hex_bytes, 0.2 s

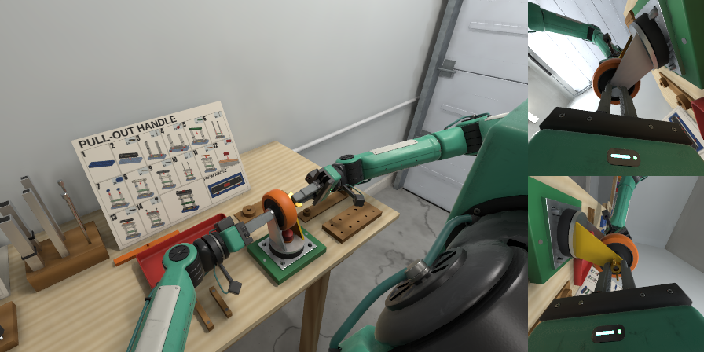R 69 472 559, -79 0 -61, 23 -92 -30, 18. L -7 474 500, 78 -3 63, -42 72 55, 16. Base. Camera 598, -1 58 82, 100 2 0

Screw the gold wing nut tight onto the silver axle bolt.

800800800800800800FFF800800800800800800FFF800800800
